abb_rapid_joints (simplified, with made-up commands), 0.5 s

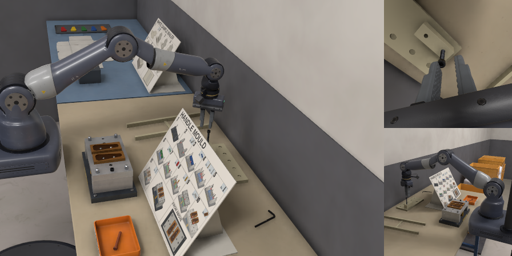R joints 2 69 33 0 78 119, 712 -20 132, -1 0 -100, -86 51 0, 22. Torso joints 595. Base. Camera 159 -1294 899, 32 81 -49, 94 -32 7
MoveAbsJ [1.8,69.2,33.1,-0.1,78.0,118.6], v10, fine, tool0;
g_MoveTo 21.5;
Set_torso [594.9];
Set_base [0.0,0.0,0.0];

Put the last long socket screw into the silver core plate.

MoveAbsJ [1.8,72.3,27.3,-0.1,80.2,116.2], v50, fine, tool0;
